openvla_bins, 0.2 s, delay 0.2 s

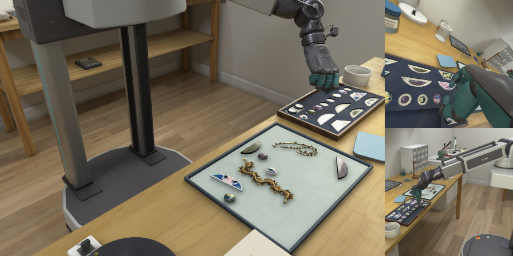R 374 -102 948, 1 86 51, 22 49 -84, 7, tips 18 29 104, 18 67 105, 6 36 87, -8 31 78, -18 32 70. Base. Camera 1234, 0 -85 -53

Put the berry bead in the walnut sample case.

126 127 127 128 128 128 19 128 128 128 128 128 128 128 128 128 128 128 128 128 128 128 133 136 128
